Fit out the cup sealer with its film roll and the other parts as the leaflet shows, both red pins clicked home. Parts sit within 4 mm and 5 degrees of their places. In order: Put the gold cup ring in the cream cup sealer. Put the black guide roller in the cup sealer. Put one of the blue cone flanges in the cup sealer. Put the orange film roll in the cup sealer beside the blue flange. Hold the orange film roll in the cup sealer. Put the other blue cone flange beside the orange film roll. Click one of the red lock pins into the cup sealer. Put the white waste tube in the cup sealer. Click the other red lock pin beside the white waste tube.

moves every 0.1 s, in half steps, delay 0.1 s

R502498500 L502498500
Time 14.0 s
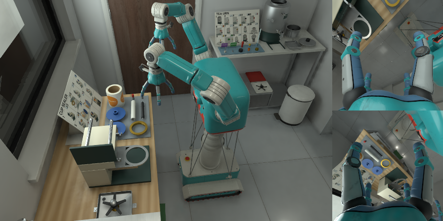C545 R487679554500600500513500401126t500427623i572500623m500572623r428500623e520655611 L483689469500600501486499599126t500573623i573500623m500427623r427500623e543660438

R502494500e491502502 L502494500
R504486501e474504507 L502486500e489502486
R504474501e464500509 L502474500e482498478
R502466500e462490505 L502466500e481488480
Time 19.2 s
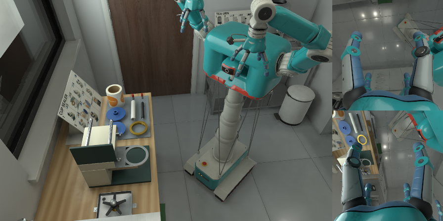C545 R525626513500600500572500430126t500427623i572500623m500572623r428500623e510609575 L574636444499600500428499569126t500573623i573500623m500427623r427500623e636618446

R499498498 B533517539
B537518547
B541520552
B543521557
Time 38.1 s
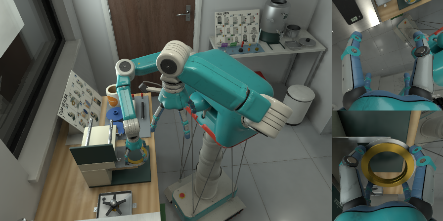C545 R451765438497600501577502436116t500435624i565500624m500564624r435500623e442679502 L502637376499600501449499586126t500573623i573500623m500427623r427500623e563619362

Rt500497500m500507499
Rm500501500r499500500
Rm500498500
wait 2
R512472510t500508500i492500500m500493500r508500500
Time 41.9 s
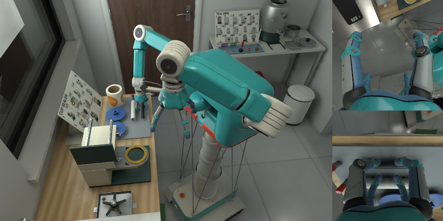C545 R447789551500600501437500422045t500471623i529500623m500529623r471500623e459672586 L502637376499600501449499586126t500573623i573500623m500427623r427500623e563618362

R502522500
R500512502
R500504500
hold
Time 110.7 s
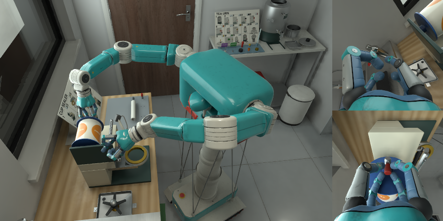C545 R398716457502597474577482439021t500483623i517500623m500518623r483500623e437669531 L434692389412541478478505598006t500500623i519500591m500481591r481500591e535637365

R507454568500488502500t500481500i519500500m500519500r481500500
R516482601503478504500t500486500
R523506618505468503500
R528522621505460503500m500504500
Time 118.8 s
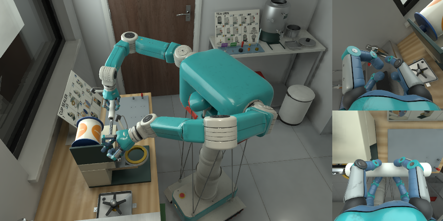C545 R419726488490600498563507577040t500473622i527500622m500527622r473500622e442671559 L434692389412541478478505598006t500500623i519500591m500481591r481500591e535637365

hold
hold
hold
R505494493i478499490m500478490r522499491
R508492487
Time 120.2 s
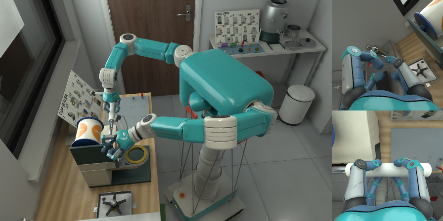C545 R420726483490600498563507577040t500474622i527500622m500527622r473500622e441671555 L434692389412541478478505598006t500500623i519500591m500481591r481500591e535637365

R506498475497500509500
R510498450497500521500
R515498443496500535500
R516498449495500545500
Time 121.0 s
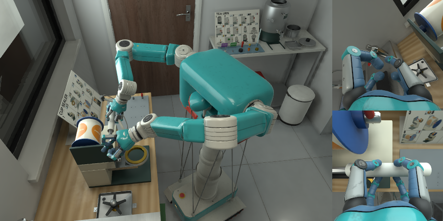C545 R423726465449586494553538576040t500474622i527500622m500527622r473500622e437673541 L435692389412541478478505597006t500500623i519500591m500481591r481500591e535637365

R511498429500500512500e499504421
R511496429
R511496429
R511498431
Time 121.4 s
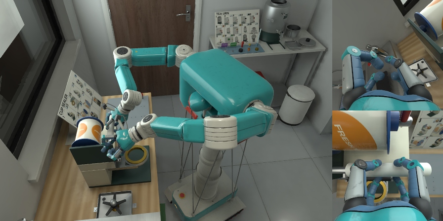C545 R424726449442581494550542576040t500474622i527500622m500527622r473500622e437674525 L434692389412541478478505598006t500500623i519500591m500481591r481500591e535637365

R510496438
R510496448498500500500
R506496465
R505496479
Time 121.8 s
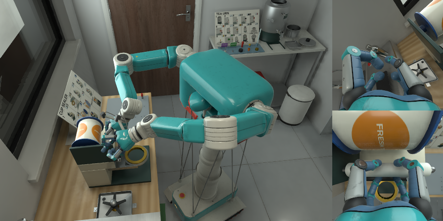C545 R426726437442581493551542575040t500474622i527500622m500527622r473500622e439676512 L434692389412541478478505597006t500500623i519500591m500481591r481500591e535637365

R504496489
hold
hold
hold
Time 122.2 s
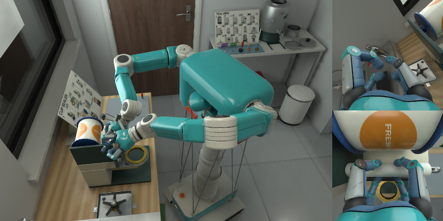C545 R426726435442581493550542575040t500474622i527500622m500527622r473500622e440676509 L434692389412541478478505598006t500500623i519500591m500481591r481500591e535637365

hold
Rt500508497i488499496m500488496r511499496
Rt500501500i499500500m500499500r501500500
Rt500498500i501500500m500501500r499500500
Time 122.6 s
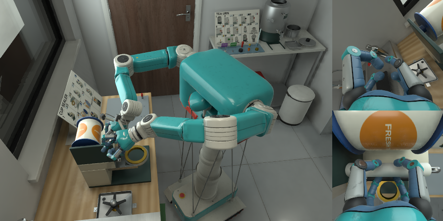C545 R426726435442581493550542575041t500473622i527500622m500527622r473500622e440676509 L434692389412541478478505598006t500500623i519500591m500481591r481500591e535637365

Rt500497500i502500500m500502500r498500500
Rt500497500i503500500m500503500r497500500
Rt500498500
hold
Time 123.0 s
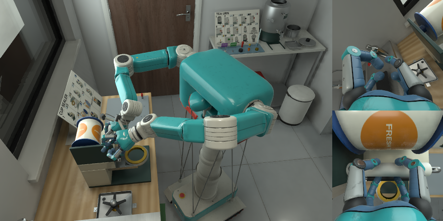C545 R426726434442581493550542575048t500470623i530500623m500531623r470500623e440676509 L434692389412541478478505598006t500500623i519500591m500481591r481500591e535637365

hold
hold
hold
R518470511500504498500t500504500i495500500m500495500r504500500
R533446529497508496500
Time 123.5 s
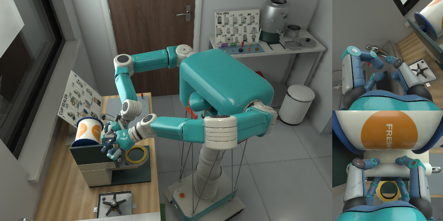C545 R426726434442581493550542575049t500469623i531500623m500532623r469500623e440676509 L434692389412541478478505598006t500500623i519500591m500481591r481500591e535637365

R525452567490522487500t500504500r504500500
R505474607482536479500t500504500i495500500m500495500r504500500
R490490627479542473500t500504500i495500500m500496500r504500500
R489494631479544471500t500504500m500496500r504500500
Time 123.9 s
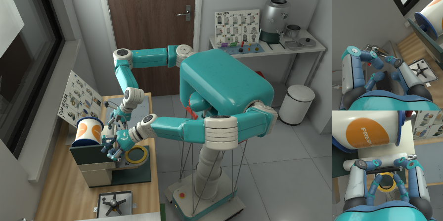C545 R431718448449586495565542563040t500474623i526500623m500527623r473500623e437673520 L435692389411541478478505598006t500500623i519500591m500481591r481500591e535637365

R493498629479544471500t500501500r502500500
R495502629479542473500t500506498i490500497m500490497r510500497
R497512630482540475500t500501500i497500499m500497499r503500499e540486645
R501520630482538477500t500507498i490500496m500490496r510500496
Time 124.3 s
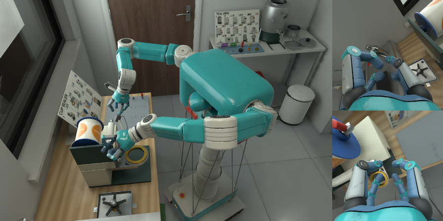C545 R429718476466594493588534532031t500478622i521500623m500522623r477500622e439674551 L434692389412541478478505598006t500500623i519500591m500481591r481500591e535637365

R508528624484536476500t500498502i504500502m500504502r497500502
R512534624484534478500t500498501i505500502m500504502
R513542619485530480500
R515548617487528482500
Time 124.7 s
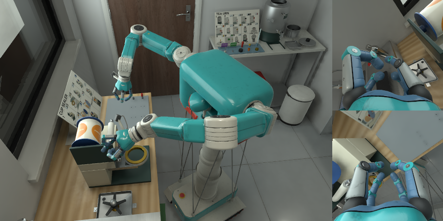C545 R431725503480597488598521502027t500480623i519500622m500519622r480500622e455668581 L434692389412541478478505598006t500500623i519500591m500481591r481500591e535638365

R517552615487526482500
R519554614487526482500
R519554614487528484500
R519554614487528484500
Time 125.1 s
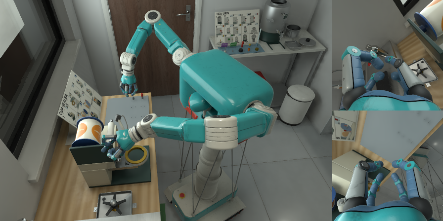C545 R435736528490598481598506481030t500478623i522500623m500522623r478500623e476655595 L435692389411541478478505598006t500500623i519500591m500481591r481500591e535638365

R516554613487526484500
R517556615487526482500
R519556614487526482500
R518554613487526484500
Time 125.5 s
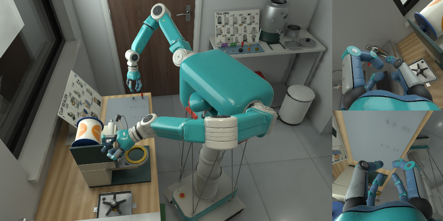C545 R439749552497596472592491461030t500478623i522500623m500522623r478500623e485648596 L435692389411541478478505598006t500500623i519500591m500481591r481500591e535638365

R518556611487526484500
R517560603488524486500
R511568583490518489500
R506574560495512493500
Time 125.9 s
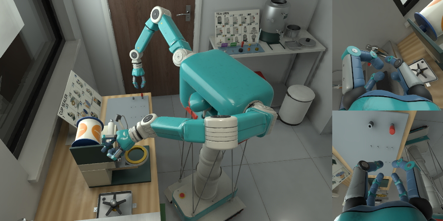C545 R444762576502593463581476446030t500478623i522500623m500522623r478500623e484653598 L435692389411541478478505598006t500500623i519500591m500481591r481500591e535638365

R503566534497506496500
R503550516
R501526506
hold
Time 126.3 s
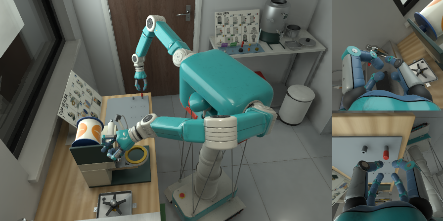C545 R444776585503591460577472442030t500478623i522500623m500522623r478500623e476663598 L434692389412541478478505598006t500500623i519500591m500481591r481500591e535638365

hold
hold
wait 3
R500498498
hold
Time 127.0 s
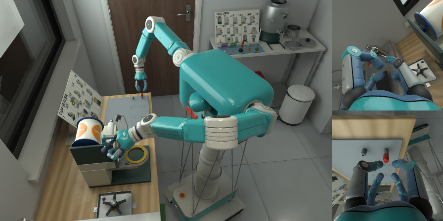C545 R444777585503592460577472442030t500478623i522500623m500522623r478500623e476664598 L435692389412541478478505598006t500500623i519500591m500481591r481500591e535638365

hold
hold
R497518496
R493536493
R493540497
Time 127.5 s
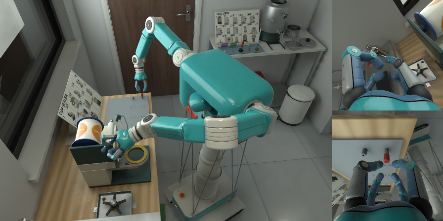C545 R444779584503592460577472442030t500478623i522500623m500522623r478500623e475666597 L435692389411541478478505598006t500500623i519500591m500481591r481500591e535638365

R498534500e478530491
R502518500
R500504500500500500500
hold
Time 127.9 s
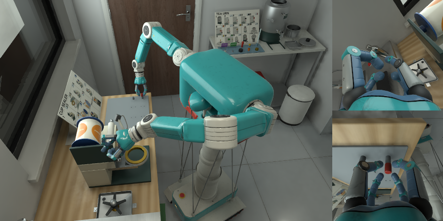C545 R443786584503591460577472442030t500478623i522500623m500522623r478500623e471672596 L435692389411541478478505598006t500500623i519500591m500481591r481500591e535637365

hold
Rt500504500i496500500m500496500r505500500
Ri495500500m500495500
Rt500504500i495500500m500495500r506500500
Rt500504500i495500500m500495500r506500500
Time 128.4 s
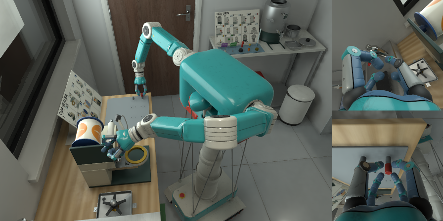C545 R443786584503592460577472442025t500481623i520500623m500519623r481500623e471672596 L435692389412541478478505598006t500500623i519500591m500481591r481500591e535637365

Rt500504500i495500500m500495500r506500500
Rt500504500i495500500m500495500r506500500
Rt500504501i494500500m500494500r506500500
Rt500504500i499500499m500499499r501500499
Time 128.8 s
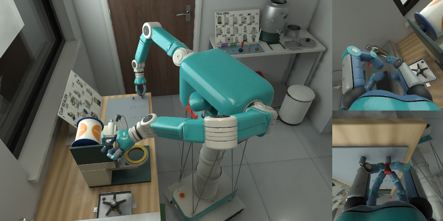C545 R443786584503592460577472442016t500486623i515500624m500514624r486500624e471672596 L435692389412541478478505598006t500500623i519500591m500481591r481500591e535637365

Rt500503498i493500496m500493496r508500496
Rt500511493i481500489m500481489r520500488
Rt500518487i471500480m500471480r529500479
Rt500520486i469500477m500469477r531500476
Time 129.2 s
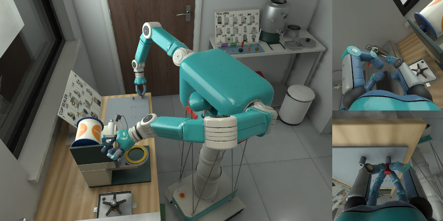C545 R443786584503592460577472442012t500487623i513500623m500513623r488500623e471672596 L435692389412541478478505598006t500500623i519500591m500481591r481500591e535637365

R502494500i470500478m500470478
R500474498r530500477
R500450498
R500428500t500519488
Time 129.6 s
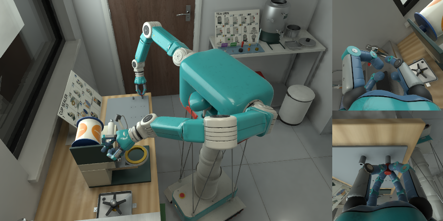C545 R443785584503592460577472442010t500489622i512500623m500512623r489500623e472670596 L434692389412541478478505598006t500500623i519500591m500481591r481500591e535637365

R500412498
R497398484
R494392462500500500500
R489402433502500500500
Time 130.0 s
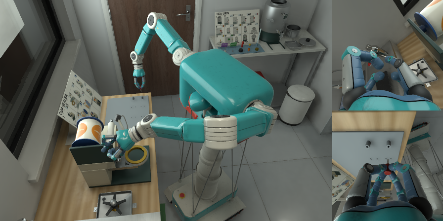C545 R443767583503592460577472442010t500489622i512500623m500512623r489500623e480657598 L434692389412541478478505597006t500500623i519500591m500481591r481500591e535637365

R483420408504500499500
R479436394504500499500
R478442390504500501500
R478442390
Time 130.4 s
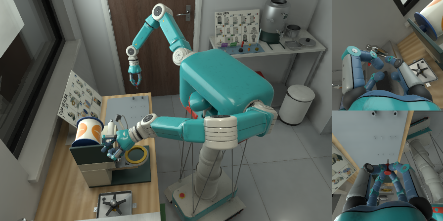C545 R439749565503593462577474442010t500489622i512500623m500512622r489500623e487648597 L435692389412541478478505597006t500500623i519500591m500481591r481500591e535637365

R478444392502500500500
R478444390504500499500
R478444388
R478444390502502500500
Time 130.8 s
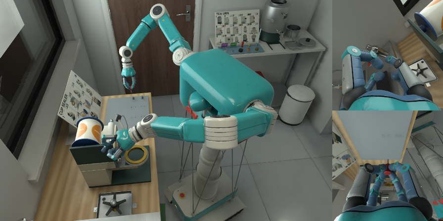C545 R433737541503594465577476441010t500489622i512500623m500512622r489500623e482650596 L435692389412541478478505597006t500500623i519500591m500481591r481500591e535637365

R478444390502502502500
R478444390502500502500
R478444390504500501500e419548448
R478444390
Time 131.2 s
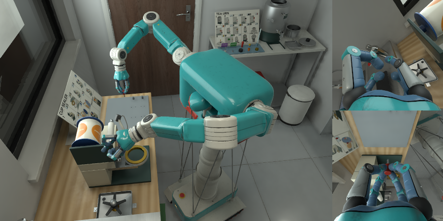C545 R428725517502594467577477441010t500489622i512500623m500512622r489500623e469660592 L435692389412541478478505598006t500500623i519500591m500481591r481500591e535637365

R478444388502500502500
R482450391502500500500
R487458395502500500500
R492474402502500502500
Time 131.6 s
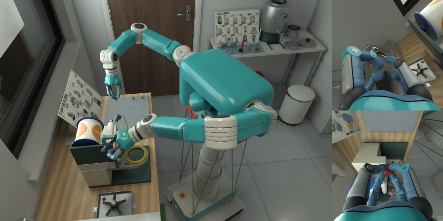C545 R423714493502595470577479440010t500489622i512500623m500512622r489500623e451668575 L435692389412541478478505597006t500500623i519500591m500481591r481500591e535637365

R497488407
R502500413
R504508422
R504510437
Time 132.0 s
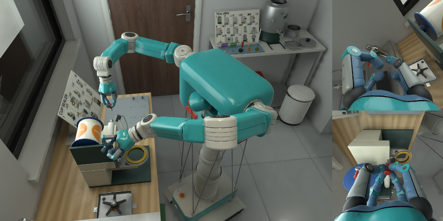C545 R421711472502596471577480440010t500489622i512500623m500512622r489500623e441671556 L434692389412541478478505597006t500500623i519500591m500481591r481500591e535637365

R504506451
R504502473
R503498493500502500500
hold
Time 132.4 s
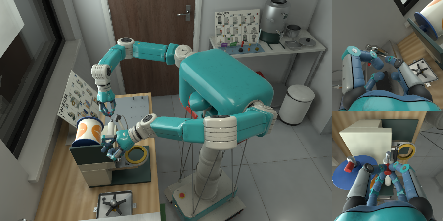C545 R421713461502596471577480440010t500489622i512500623m500512622r489500623e438673546 L434692389412541478478505598006t500500623i519500591m500481591r481500591e535637365

hold
hold
hold
R502498502
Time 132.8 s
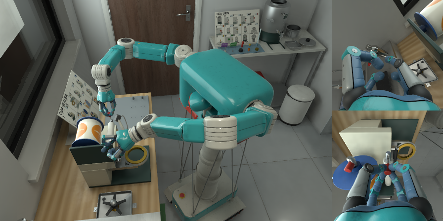C545 R422713461502596471577480439010t500489622i512500623m500512622r489500623e438673546 L434692389412541478478505598006t500500623i519500591m500481591r481500591e535637365

hold
hold
hold
hold
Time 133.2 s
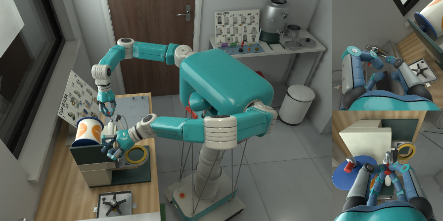C545 R422713461502596471577480439010t500489622i512500623m500512622r489500623e438673546 L434692389412541478478505598006t500500623i519500591m500481591r481500591e535637365

hold
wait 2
R504502499505498503500
R505506495507498505500
R505506493
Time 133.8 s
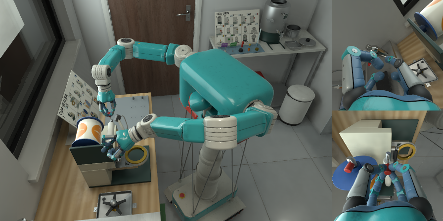C545 R422713461501596472577481439010t500489622i512500623m500512622r489500623e438673546 L434692389412541478478505598006t500500623i519500591m500481591r481500591e535637365

R503504493502500502500
R503504495
R503504495
R504506499
